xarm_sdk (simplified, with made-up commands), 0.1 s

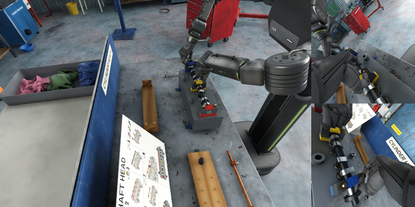R 497 -177 180, -2 -1 -100, 83 56 -2, 3, tips 14 28 90, 16 50 92, 5 37 53, -8 34 49, -18 34 44. L 448 0 180, 1 2 -100, 20 98 2, 3, tips 16 -27 90, 16 -49 91, 6 -37 54, -8 -34 48, -18 -33 44. Base. Camera 710 674 773, 0 -68 -73, -99 9 -9
right.set_servo_cartesian([497.0, -177.4, 180.2, -178.6, -0.1, 124.2])
right.set_gripper_position(32)
right.move_thumb(13.7, 28.1, 89.7)
right.move_index(15.7, 50.3, 91.8)
right.move_middle(5.1, 37.2, 53.3)
right.move_ring(-7.9, 33.6, 48.5)
right.move_little(-17.9, 33.8, 43.6)
left.set_servo_cartesian([448.1, 0.2, 180.2, 178.7, 0.3, 168.4])
left.set_gripper_position(32)
left.move_thumb(16.2, -27.3, 89.9)
left.move_index(15.6, -48.9, 91.2)
left.move_middle(5.7, -36.9, 53.7)
left.move_ring(-8.2, -34.0, 48.1)
left.move_little(-17.6, -33.0, 43.9)
base.move(0.0, 0.0, 0.0)

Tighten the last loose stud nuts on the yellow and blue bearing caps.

right.set_servo_cartesian([498.1, -178.7, 181.0, -179.8, 0.1, 91.0])
right.set_gripper_position(0)
right.move_thumb(14.5, 30.1, 89.0)
right.move_index(16.5, 43.8, 89.0)
right.move_middle(5.1, 37.1, 53.3)
right.move_ring(-7.9, 34.6, 48.2)
right.move_little(-17.7, 34.2, 43.2)
left.set_servo_cartesian([446.2, -1.9, 181.0, 180.1, 0.0, 135.5])
left.set_gripper_position(0)
left.move_thumb(15.0, -31.8, 88.1)
left.move_index(16.4, -43.3, 88.7)
left.move_middle(5.7, -37.3, 52.9)
left.move_ring(-8.8, -34.5, 47.7)
left.move_little(-17.5, -33.9, 43.7)
base.move(0.2, 0.1, 0.0)
